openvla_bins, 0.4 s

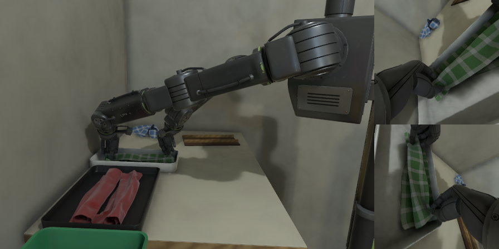R -69 103 1004, 18 90 39, -66 -19 72, 0, tips 14 37 103, 17 48 106, 3 44 104, -11 41 103, -23 42 92. L -271 119 986, -13 97 23, 6 24 -97, 2, tips 12 -35 103, 18 -49 105, 4 -51 105, -11 -50 102, -23 -51 92. Base. Camera 373, 2 -97 -24

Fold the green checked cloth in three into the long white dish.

128 128 128 128 128 128 0 128 128 128 128 128 128 128 128 128 128 128 128 128 128 128 129 128 129 128 128 128 81 128 136 128 128 125 128 128 125 128 128 125 128 128 124 128 128 128 128
